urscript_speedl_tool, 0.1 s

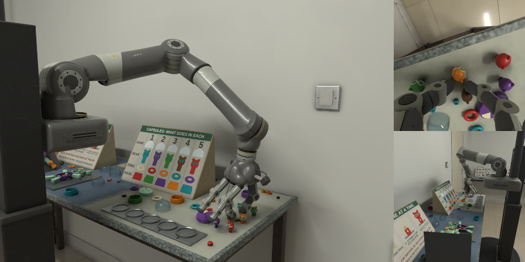R 137 405 970, -10 99 6, -85 -6 -53, 17, tips 0 -21 176, 30 124 157, 0 19 178, -30 124 157. Base. Camera 441, 0 15 99, 100 -1 0

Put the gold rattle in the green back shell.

speedl(in_tool([-0.005, -0.002, 0.013, 0.00, 0.00, 0.00]), a=5)
rq_move(227)
set_thumb([0.000, 0.000, 0.000])
set_index([0.000, 0.000, 0.000])
set_middle([0.000, 0.000, 0.000])
set_ring([0.000, 0.000, 0.000])
set_base([0.000, 0.000, 0.00])
